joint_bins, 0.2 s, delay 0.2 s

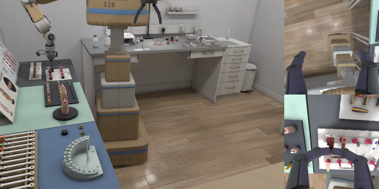R joints 34 76 -80 111 -50 -28 -77, 197 -448 819, 1 -3 -100, -98 -19 0, 0, tips 0 -10 129, 0 7 130. L joints 125 11 -104 91 -84 33 -103, 386 135 1186, 0 1 -100, 0 -100 -1, 126, tips 0 75 146, 0 -74 147. Torso joints 612. Base. Camera 1801 -176 1412, -88 19 -43, 18 98 5

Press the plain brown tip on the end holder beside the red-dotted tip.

133 119 130 121 114 129 135 1 128 128 128 128 128 128 128 128 128 128 128 128 128 255 128 128 128 128 128 128 128 128 128 128
